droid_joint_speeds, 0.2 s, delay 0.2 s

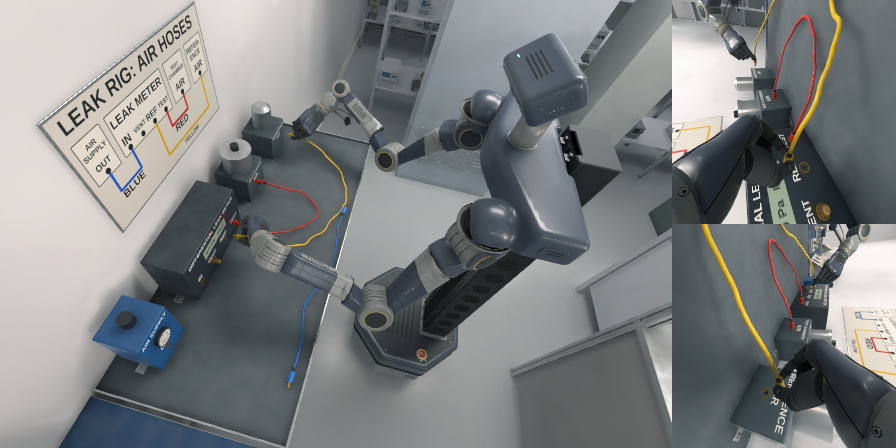R joints 11 49 22 63 37 -90 -127, 672 -281 96, 73 -1 -68, 2 100 0, 1, tips 15 36 124, 16 59 126, 7 45 63, -10 43 55, -22 42 51. L joints 33 48 -32 71 64 -69 -106, 673 213 101, 74 2 -67, -2 100 1, 1, tips 15 -36 124, 16 -59 125, 7 -45 63, -10 -42 56, -22 -42 51. Torso joints 571. Base. Camera 345 685 943, 7 -58 -81, -97 -24 9

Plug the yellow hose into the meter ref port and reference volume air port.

[0.01, 0.01, -0.01, -0.02, -0.01, -0.02, 0.00, 1.00, 0.000, 0.000, 0.000, 0.000, 0.000, 0.000, 0.000, 0.000, 0.000, 0.000, 0.000, 0.000, 0.000, 0.000, 0.000, -0.01, 0.00, 0.00, -0.02, 0.00, 0.01, -0.01, 1.00, 0.000, 0.000, 0.000, 0.000, 0.000, 0.000, 0.000, 0.000, 0.000, 0.000, 0.000, 0.000, 0.000, 0.000, 0.000, 0.000, 0.000, 0.000, 0.00]
